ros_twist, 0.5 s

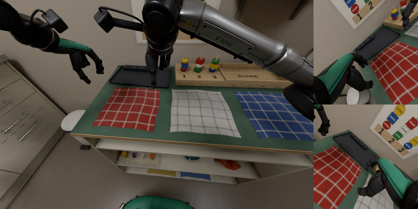R 521 56 155, 1 5 -100, 99 12 1, 70, tips 15 6 124, 24 89 125, 6 93 125, -10 40 67, -21 39 59. L 527 282 152, -1 -5 -100, -99 16 0, 52, tips 15 -13 124, 24 -80 125, 6 -80 125, -10 -41 66, -21 -39 60. Base. Head 6 31. Camera 204 9 356, 68 8 -73, 9 -100 -3

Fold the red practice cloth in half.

right_twist: {linear: {x: 0.000, y: 0.007, z: -0.128}, angular: {x: 0.00, y: -0.02, z: -0.02}}
right_gripper: {position: 0.052}
right_thumb: {thumb_x: 0.000, thumb_y: 0.012, thumb_z: 0.000}
right_index: {index_x: 0.000, index_y: -0.013, index_z: 0.000}
right_middle: {middle_x: 0.000, middle_y: -0.014, middle_z: -0.001}
right_ring: {ring_x: 0.000, ring_y: 0.000, ring_z: 0.000}
right_little: {little_x: 0.000, little_y: 0.000, little_z: 0.000}
left_twist: {linear: {x: -0.001, y: -0.011, z: -0.128}, angular: {x: -0.01, y: -0.02, z: 0.02}}
left_gripper: {position: 0.052}
left_thumb: {thumb_x: 0.000, thumb_y: 0.000, thumb_z: 0.000}
left_index: {index_x: 0.000, index_y: 0.000, index_z: 0.000}
left_middle: {middle_x: 0.000, middle_y: 0.000, middle_z: 0.000}
left_ring: {ring_x: 0.000, ring_y: 0.000, ring_z: 0.000}
left_little: {little_x: 0.000, little_y: 0.000, little_z: 0.000}
cmd_vel: {linear: {x: 0.000, y: 0.000}, angular: {z: 0.000}}
head: {pan: 0.00, tilt: 0.00}
